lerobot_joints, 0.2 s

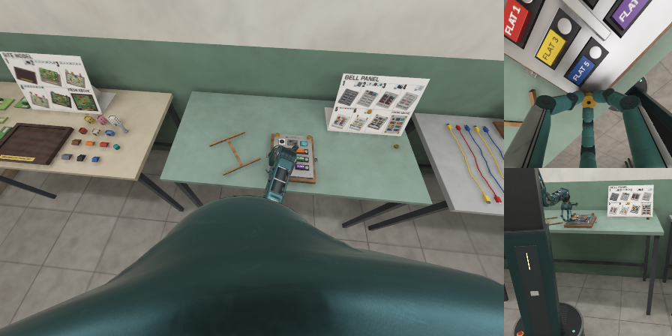R joints 26 14 84 16 -61 156, 490 -172 910, -1 0 -100, -100 8 1, 16, tips 0 -16 152, 15 9 151, -14 8 151. Torso joints 830. Base. Head -7 62. Camera 95 -7 1706, 47 -6 -88, -12 -99 0
{"j1.pos": 26.1, "j2.pos": 13.8, "j3.pos": 83.7, "j4.pos": 15.7, "j5.pos": -60.9, "j6.pos": 155.5, "grip.pos": 11, "thumb_x.pos": 0.0, "thumb_y.pos": -15.7, "thumb_z.pos": 151.9, "index_x.pos": 15.0, "index_y.pos": 8.7, "index_z.pos": 151.3, "middle_x.pos": -14.3, "middle_y.pos": 8.3, "middle_z.pos": 151.2, "t1.pos": 830.4, "forward.pos": 0.0, "left.pos": 0.0, "turn_left.pos": 0.0, "pan.pos": -6.7, "tilt.pos": 62.0}

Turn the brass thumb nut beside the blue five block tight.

{"j1.pos": 24.6, "j2.pos": 13.1, "j3.pos": 84.9, "j4.pos": 8.8, "j5.pos": -58.9, "j6.pos": 166.1, "grip.pos": 16, "thumb_x.pos": 0.0, "thumb_y.pos": 15.5, "thumb_z.pos": 130.9, "index_x.pos": -18.0, "index_y.pos": -13.3, "index_z.pos": 121.3, "middle_x.pos": 18.7, "middle_y.pos": -12.7, "middle_z.pos": 123.2, "t1.pos": 830.5, "forward.pos": -0.1, "left.pos": 0.0, "turn_left.pos": 0.0, "pan.pos": -6.7, "tilt.pos": 62.0}
